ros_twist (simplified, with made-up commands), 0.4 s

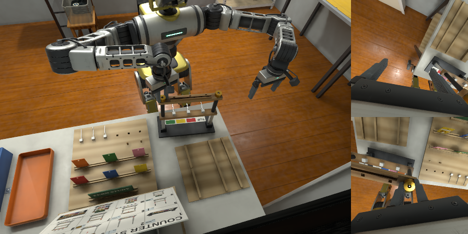R 327 -139 270, 0 0 -100, 21 -98 0, 27. L 444 278 253, 0 0 -100, 0 -100 0, 110. Base. Camera 824 -310 898, -51 24 -83, 39 92 3

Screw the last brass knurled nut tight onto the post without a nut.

right_twist: {linear: {x: 0.000, y: 0.000, z: 0.000}, angular: {x: 0.00, y: 0.00, z: -0.41}}
right_gripper: {position: 0.000}
left_twist: {linear: {x: 0.000, y: 0.000, z: 0.000}, angular: {x: 0.00, y: 0.00, z: 0.00}}
left_gripper: {position: 0.110}
cmd_vel: {linear: {x: 0.000, y: 0.000}, angular: {z: 0.000}}
